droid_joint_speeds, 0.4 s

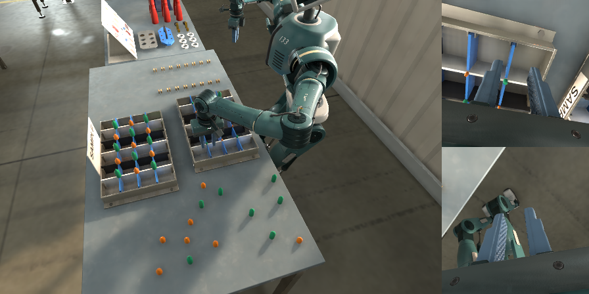R joints 117 97 -105 138 -83 101 64, 267 -358 171, 0 0 -100, -38 -93 0, 24. L joints 106 69 -110 109 -86 83 -37, 420 340 123, 0 0 -100, 97 25 0, 32. Torso joints 410. Base. Camera 398 1015 898, -3 -65 -76, -100 4 0

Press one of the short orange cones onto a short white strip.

[0.00, 0.00, 0.00, 0.00, 0.00, 0.00, 0.00, 0.79, -0.11, 0.16, -0.05, -0.52, -0.03, -0.09, -0.68, 0.71, 0.000, 0.000, 0.000, 0.000]
